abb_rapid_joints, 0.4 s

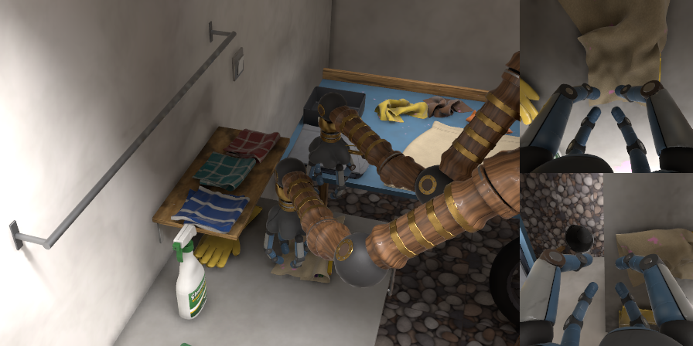R joints -50 33 88 98 -33 -97 -87, 598 -339 1007, 0 0 -100, 71 70 0, 67, tips 0 -48 179, 37 0 179, 0 39 180, -38 0 179. L joints 13 42 -79 73 42 -85 97, 633 -59 962, -1 0 -100, -77 -64 1, 45, tips 0 36 179, 29 0 179, 0 -29 179, -28 -1 179. Torso joints 665. Base. Camera 279 1205 2206, 27 -76 -59, -95 -32 -1
T_ROB_R: MoveAbsJ [-50.1,33.4,87.8,97.8,-33.4,-97.4,-87.1], vmax, fine, tool0;
T_ROB_R: g_MoveTo 66.9;
T_ROB_R: Set_thumb [0.0,-47.8,179.1];
T_ROB_R: Set_index [37.0,-0.2,179.3];
T_ROB_R: Set_middle [0.3,38.8,179.6];
T_ROB_R: Set_ring [-37.7,0.1,179.5];
T_ROB_L: MoveAbsJ [12.9,42.4,-79.0,72.7,42.0,-84.9,97.4], vmax, fine, tool0;
T_ROB_L: g_MoveTo 44.7;
T_ROB_L: Set_thumb [0.0,35.6,179.0];
T_ROB_L: Set_index [28.7,-0.2,178.7];
T_ROB_L: Set_middle [0.1,-28.7,179.1];
T_ROB_L: Set_ring [-28.2,-0.5,179.2];
Set_torso [665.4];
Set_base [0.0,0.0,0.0];

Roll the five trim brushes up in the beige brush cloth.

T_ROB_R: g_MoveTo 38.3;
T_ROB_R: Set_thumb [0.0,-30.7,178.1];
T_ROB_R: Set_index [25.6,-0.2,176.8];
T_ROB_R: Set_middle [0.3,25.3,177.2];
T_ROB_R: Set_ring [-25.8,0.1,177.0];
T_ROB_L: g_MoveTo 36.3;
T_ROB_L: Set_thumb [0.0,27.7,177.3];
T_ROB_L: Set_index [23.2,-0.2,176.4];
T_ROB_L: Set_middle [0.1,-22.5,176.6];
T_ROB_L: Set_ring [-22.6,-0.1,176.9];
